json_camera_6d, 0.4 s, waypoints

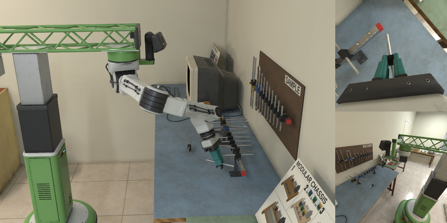R 237 228 1702, 41 91 12, -47 32 -82, 17. Base. Camera 978, -2 -93 -36
{"arm": {"position": [0.237, 0.228, 1.702], "rotation": [0.782, -0.277, -0.558, -0.473, 0.319, -0.822], "gripper": 0.017}, "base": [0.000, 0.000, 0.000]}

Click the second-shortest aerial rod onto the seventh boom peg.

{"arm": {"position": [0.305, 0.193, 1.726], "rotation": [0.872, -0.376, -0.314, -0.176, 0.359, -0.917], "gripper": 0.008}, "base": [0.000, 0.000, 0.000]}
